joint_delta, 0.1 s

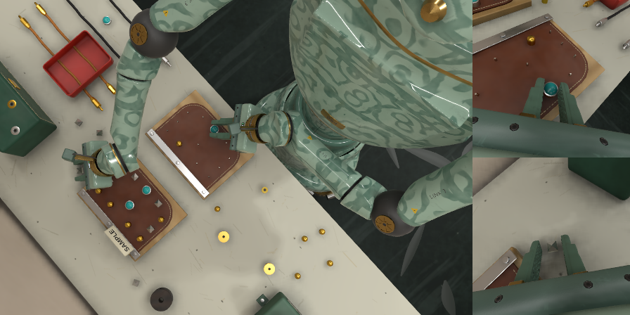R joints 53 29 -80 48 32 -61 -67, 600 -404 16, 51 -48 -72, -68 -73 1, 30. L joints 40 0 -101 83 7 -51 -107, 298 -201 36, 41 -65 -64, -85 -53 -1, 22. Torso joints 442. Base. Camera 404 -40 1125, -8 -7 -99, -64 77 -1

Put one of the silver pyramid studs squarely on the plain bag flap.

R500500500499500502499500 L499497499495501503500478 B500500500
